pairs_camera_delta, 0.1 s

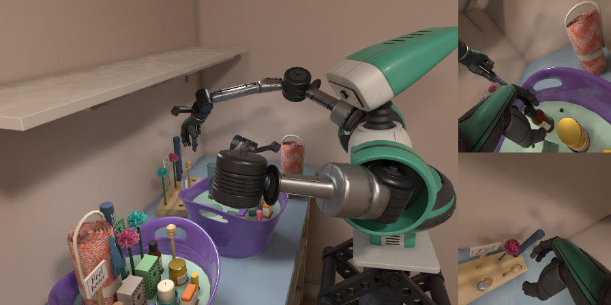R -149 -28 1321, 2 93 38, -52 -31 80, 48, tips 15 15 125, 24 78 126, 6 78 126, -10 40 66, -22 39 60. L 39 98 1144, 3 86 51, 21 49 -84, 43, tips 15 -18 125, 24 -76 125, 7 -75 125, -10 -41 63, -21 -39 57. Base. Camera 684, -2 -93 -37

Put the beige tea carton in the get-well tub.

R: position x=+0 y=+0 z=+0 grip=+1 thumb thumb_x=+0 thumb_y=+0 thumb_z=+0 index index_x=+0 index_y=+0 index_z=+0 middle middle_x=+0 middle_y=+0 middle_z=+0 little little_x=+0 little_y=+0 little_z=+0 | L: position x=+0 y=-2 z=-1 grip=+1 thumb thumb_x=+0 thumb_y=+1 thumb_z=+0 index index_x=+0 index_y=+0 index_z=+0 middle middle_x=+0 middle_y=+0 middle_z=+0 ring ring_x=+0 ring_y=+0 ring_z=+2 little little_x=+0 little_y=+0 little_z=+2 | base forward=+0 left=+0 turn_left=+0.0
